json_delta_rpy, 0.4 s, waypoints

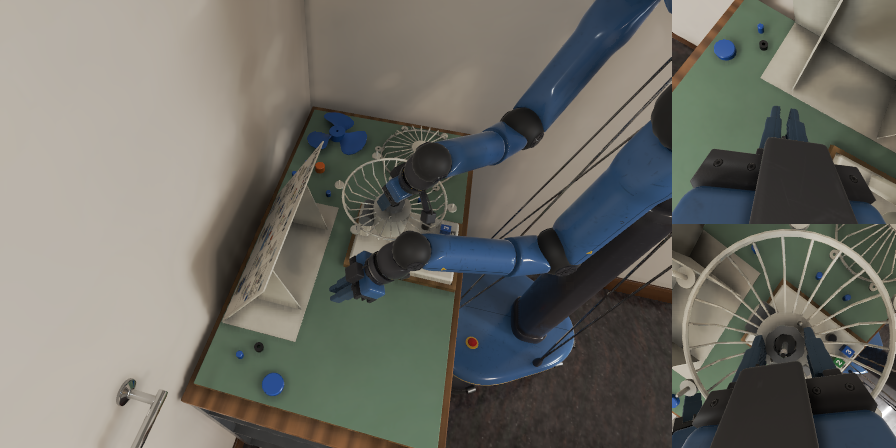R 475 137 1016, 28 -26 -92, -69 -73 0, 54. L 550 384 947, 61 22 -76, 34 -94 0, 12. Base. Camera 453 770 1806, 14 -55 -82, -97 -26 0

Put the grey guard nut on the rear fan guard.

{"right": {"position": {"x": 0.4, "y": 1.1, "z": -0.8}, "rotation": {"roll": 0.7, "pitch": 0.7, "yaw": -2.7}, "grip": 0.74}, "left": {"position": {"x": 0.2, "y": 0.4, "z": -0.2}}, "base": {"forward": 0.0, "left": 0.1, "turn_left": 0.0}}
